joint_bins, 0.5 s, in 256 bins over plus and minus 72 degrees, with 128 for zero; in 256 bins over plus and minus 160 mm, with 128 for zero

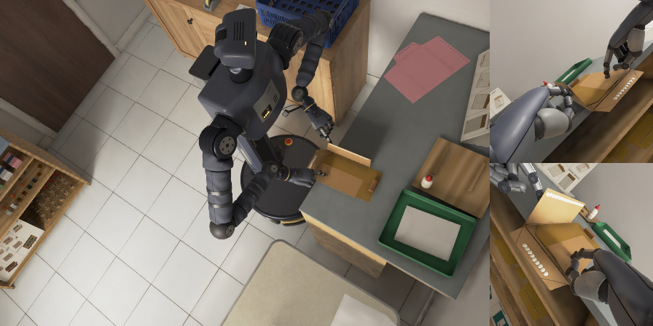R joints 24 48 -96 125 -33 -59 83, 293 -77 795, 20 11 -97, 86 45 23, 0, tips 33 78 94, 29 111 121, 6 40 64, -10 38 59, -22 37 55. L joints -5 55 -79 125 -72 -55 100, 261 117 826, 47 -20 -86, -80 33 -51, 0, tips 33 -78 94, 28 -110 122, 5 -40 64, -10 -38 59, -22 -38 54. Torso joints 770. Base. Camera 717 -478 2454, -40 18 -90, 81 53 -25

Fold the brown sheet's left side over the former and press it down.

128 128 128 128 128 128 128 0 128 128 128 128 127 127 128 128 128 128 128 128 128 128 128 146 105 131 134 193 113 77 0 128 128 128 128 128 128 128 128 128 128 128 128 128 128 128 129 128 128 128
